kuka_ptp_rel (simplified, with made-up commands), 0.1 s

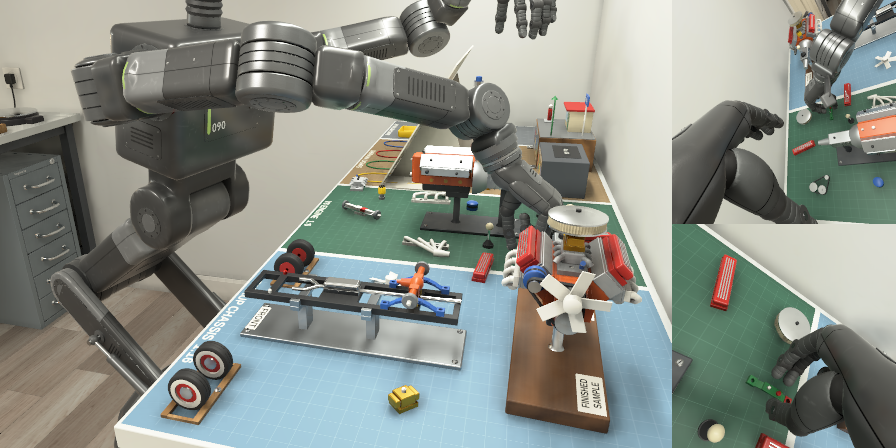R joints 110 3 -115 61 -96 53 -123, 658 32 811, -10 -1 -100, 98 15 -10, 20, tips 15 29 124, 24 65 125, 6 65 125, -10 40 66, -22 39 60. L joints 110 45 -54 76 98 -98 -14, 548 254 1115, 0 0 -100, -62 78 0, 96, tips 15 12 123, 21 -106 124, 4 -106 125, -13 -107 122, -28 -104 102. Torso joints 177. Base. Camera 837 -805 1181, -49 78 -38, 85 52 -2

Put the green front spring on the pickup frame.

R: PTP_REL {A1 -0.38, A2 -0.04, A3 -0.13, A4 -0.23, A5 -0.21, A6 -0.28, A7 0.01}
R: GRIP(20.1)
